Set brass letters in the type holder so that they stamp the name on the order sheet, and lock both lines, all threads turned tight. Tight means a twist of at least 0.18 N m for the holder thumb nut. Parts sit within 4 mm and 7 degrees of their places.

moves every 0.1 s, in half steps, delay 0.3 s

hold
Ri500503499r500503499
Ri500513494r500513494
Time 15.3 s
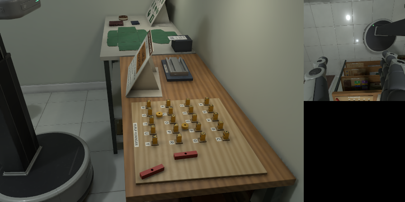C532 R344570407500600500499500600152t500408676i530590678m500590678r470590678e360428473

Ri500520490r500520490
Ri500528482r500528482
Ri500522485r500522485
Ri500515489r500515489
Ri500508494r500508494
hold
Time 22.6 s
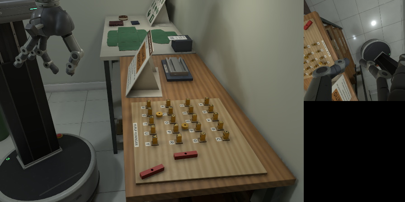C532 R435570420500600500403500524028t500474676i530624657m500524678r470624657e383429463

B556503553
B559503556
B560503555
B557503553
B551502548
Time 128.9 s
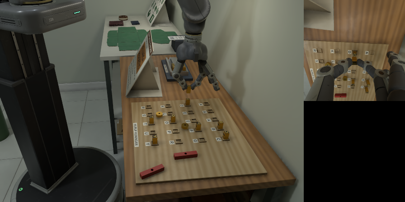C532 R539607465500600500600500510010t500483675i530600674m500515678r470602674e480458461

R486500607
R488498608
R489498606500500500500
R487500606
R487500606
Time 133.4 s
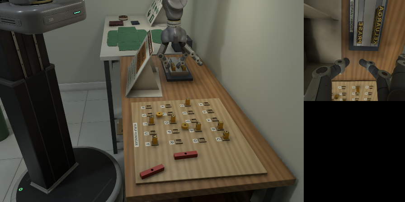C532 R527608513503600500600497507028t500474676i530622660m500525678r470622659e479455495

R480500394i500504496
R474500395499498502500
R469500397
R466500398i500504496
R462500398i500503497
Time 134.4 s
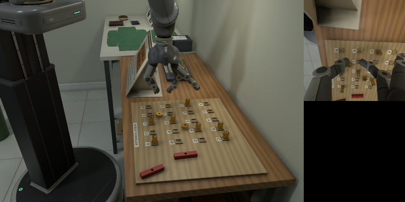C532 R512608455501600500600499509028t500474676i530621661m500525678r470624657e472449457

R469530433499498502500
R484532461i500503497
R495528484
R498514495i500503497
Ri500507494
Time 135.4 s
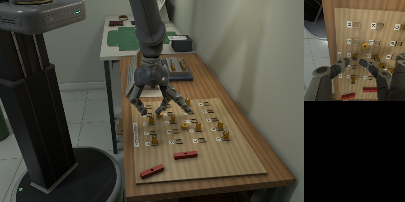C532 R502616431500600500600500510028t500474676i530623659m500525678r470624657e468454438

R500528500t500505500m500494500
R500524500t500505500m500494500
R500514500t500505500m500494500
R500506500t500505500m500498499
R500502500t500503499i500499501m500493497r500499501
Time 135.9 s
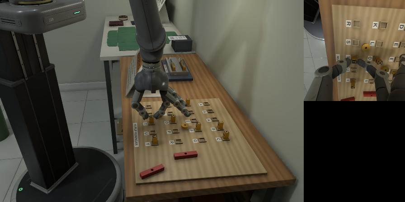C532 R502621431500600500600500510016t500479676i530624657m500518678r470624657e471458438

Rt500507497i500493506m500486494r500493506
Rt500510495m500481491
R500498500i500492506m500482492r500492506
R500488500t500511496i500492506m500482493r500492506
R499474502i500492506m500482493r500492506
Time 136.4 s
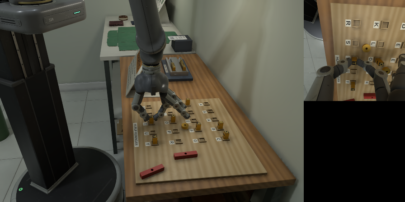C532 R502622432500600500600500510010t500482676i530621660m500515678r470621660e472459438

R504452509i500492505r500492505
R513436522i500492505r500492505e471452512
R531442549i500492505r500492505
R546460574i500492505r500492505
R553482591i500492505r500492505
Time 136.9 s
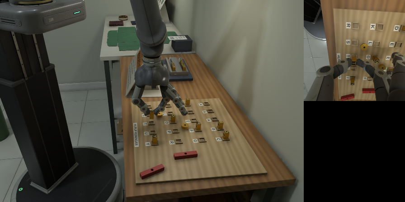C532 R503614433500600500600500510010t500482675i530609669m500515678r470609669e469454439

R551494595
R540500598500502500500
R533500599
R527500603
R523500606
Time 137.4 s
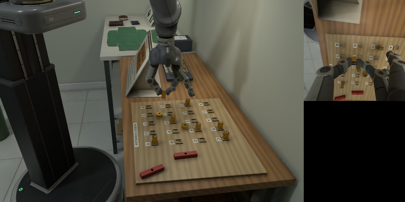C532 R515607455500600500600500509010t500482676i530599675m500515678r470599675e471449452

R519500606
R514500606
R512500605
R512498605
R511498606
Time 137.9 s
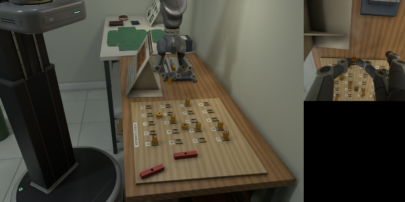C532 R522607484500600499600500509009t500482676i530598675m500515678r470598675e477450472

R514498606
R512500605
R512500605503502499500
R511500606
R511500604
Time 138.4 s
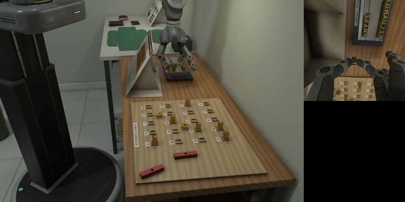C532 R526607513500600499600500509009t500482676i530598675m500515678r470598675e478453490

R511500595
R511502581500500500500
R507504557
R504504533
R503502513
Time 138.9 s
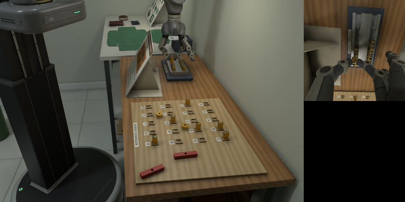C532 R529607541500600500600500508009t500482676i530598675m500515678r470598675e478459507

R501500503
hold
hold
R498512499501500498500
R498526499500502496500
R499530497
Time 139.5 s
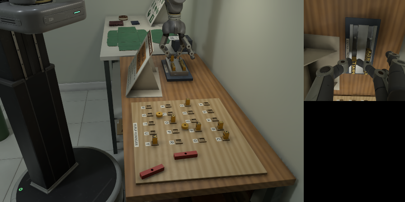C532 R530608548500600500600500508009t500482676i530598675m500515678r470598675e478462512

R499524497501500498500
R499520497
R499518497
R501512498
R500506496
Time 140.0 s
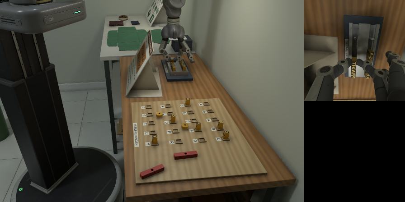C532 R529614547502600500600498507009t500482676i530598675m500515678r470598675e479466514

R500502496
R499502497
hold
hold
Rt500506498m500491497
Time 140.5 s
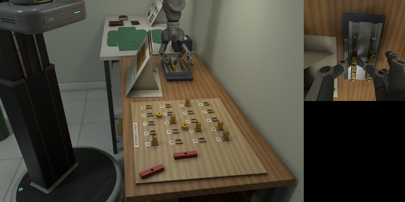C532 R529617547502600501600498507009t500482676i530598675m500515678r470598675e480468514

R500500496t500501500m500499500
R500498496t500498500m500501500
R500494496t500497500m500502500
R500474496t500496499m500503499
R499456488t500492500i500507496m500508500r500508496
R496460453t500494500i500515491m500508500r500515491
R496476415i500520487m500506500r500514491
R497488394i500518487m500502500r500517488
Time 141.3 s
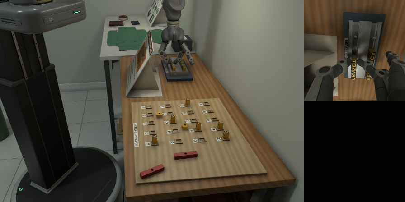C532 R530615546502600501600498507015t500479676i530598675m500517678r470598675e480466513

R496496388r500513489
R491500388499498502500i500507494r500510491
R488500389i500504496r500506495
R486500390499500502500i500503497
R484500389
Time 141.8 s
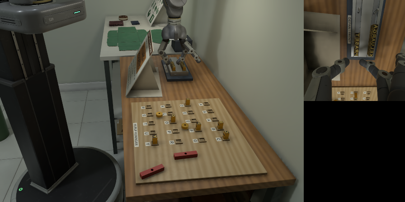C532 R529608524502600501600497507028t500473676i530620661m500525678r470618662e479456499

R481498390
R479500391e491490424
R476500392
R475500389499500502500
R476498392
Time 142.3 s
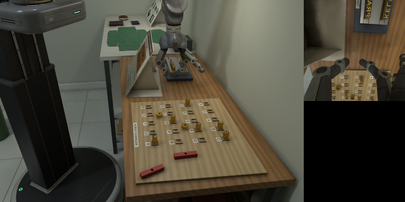C532 R525608494502600500600498508028t500473676i530624657m500525678r470625657e478452480

R476500392
R476500392
R476500392
R476500392499498502500
R476500392
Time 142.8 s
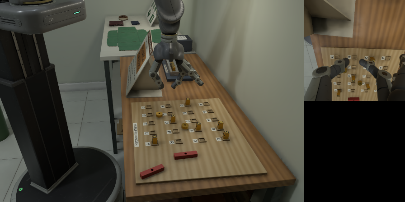C532 R518608463501600500600499508028t500473676i530624657m500525678r470625657e474450459

R476500392
R476500392
R476502392
R477504394
R480516405
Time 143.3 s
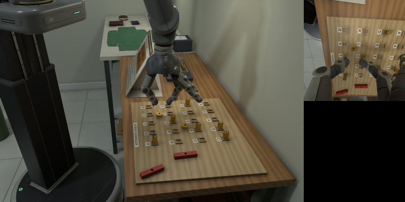C532 R511608433500600500600500509028t500473676i530624657m500525678r470625657e466451439

R483530422
R489532454
R496526482
R499516497
hold
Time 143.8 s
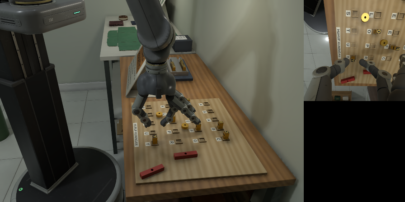C532 R505612407500600500600500509028t500473676i530624657m500525678r470625657e459457423

hold
hold
R500512500t500505500m500494500
R500526500
R500530500m500494500
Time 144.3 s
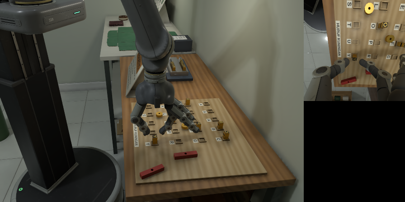C532 R505616404500600500600500509028t500473676i530624657m500525678r470625657e460460421

R500522500t500505500m500494500
R500514500t500505500m500494500
R500506500m500494499
R500502500t500502500m500499499
Rt500503499i500499501m500493497r500498501
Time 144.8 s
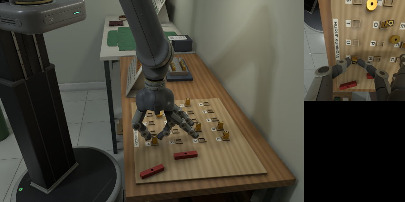C532 R505622404500600500600500509015t500479676i530624657m500517679r470625657e462464420

Rt500507497i500495505m500486494r500494505
R500498500t500511495i500493506m500481492r500493506
R500488500i500492506r500492506
R499472502i500492506m500483493r500492506
R502450514i500492506r500492506
